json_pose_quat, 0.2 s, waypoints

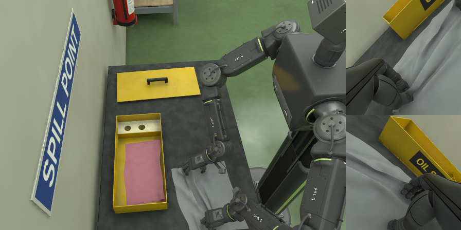R 411 74 13, 2 0 -100, 100 1 2, 53, tips 12 6 104, 18 72 105, 3 72 105, -11 73 102, -23 74 92. L 371 282 13, 1 0 -100, -100 -1 -1, 7, tips 13 -27 104, 17 -39 104, 3 -54 104, -11 -41 103, -24 -43 91. Base. Camera 552 603 1152, -5 -60 -80, -100 7 1
{"right": {"position": [0.411, 0.074, 0.013], "rotation": [0.005, 0.703, 0.712, 0.006], "gripper": 0.053, "thumb": [0.012, 0.006, 0.104], "index": [0.018, 0.072, 0.105], "middle": [0.003, 0.072, 0.105], "ring": [-0.011, 0.073, 0.102], "little": [-0.023, 0.074, 0.092]}, "left": {"position": [0.371, 0.282, 0.013], "rotation": [0.005, -0.710, 0.704, -0.004], "gripper": 0.007, "thumb": [0.013, -0.027, 0.104], "index": [0.017, -0.039, 0.104], "middle": [0.003, -0.054, 0.104], "ring": [-0.011, -0.041, 0.103], "little": [-0.024, -0.043, 0.091]}, "base": [0.000, 0.000, 0.000]}

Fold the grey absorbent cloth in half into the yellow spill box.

{"right": {"position": [0.411, 0.073, 0.011], "rotation": [0.006, 0.703, 0.712, 0.007], "gripper": 0.034, "thumb": [0.012, 0.011, 0.104], "index": [0.018, 0.067, 0.105], "middle": [0.003, 0.067, 0.105], "ring": [-0.011, 0.068, 0.102], "little": [-0.023, 0.069, 0.092]}, "left": {"position": [0.372, 0.282, 0.012], "gripper": 0.000, "thumb": [0.014, -0.041, 0.100], "index": [0.016, -0.031, 0.101], "ring": [-0.011, -0.042, 0.103], "little": [-0.023, -0.043, 0.091]}}
